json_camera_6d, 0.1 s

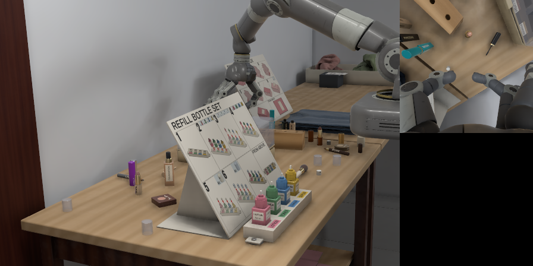R 147 -92 2132, -4 98 21, -93 4 -35, 33, tips 0 -34 158, 30 125 156, 0 22 160, -30 121 161. Base. Camera 543, -3 -97 -24
{"arm": {"position": [0.147, -0.092, 2.132], "rotation": [0.355, 0.205, -0.912, -0.934, 0.038, -0.355], "gripper": 0.033, "thumb": [0.000, -0.034, 0.158], "index": [0.030, 0.125, 0.156], "middle": [0.000, 0.022, 0.160], "ring": [-0.030, 0.121, 0.161]}, "base": [0.000, 0.000, 0.000]}

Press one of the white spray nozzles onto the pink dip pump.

{"arm": {"position": [0.159, -0.082, 2.155], "rotation": [0.281, 0.219, -0.934, -0.959, 0.039, -0.279], "gripper": 0.026, "thumb": [0.000, -0.028, 0.158], "index": [0.030, 0.124, 0.157], "middle": [0.000, 0.021, 0.160], "ring": [-0.030, 0.125, 0.157]}, "base": [0.000, 0.000, 0.000]}
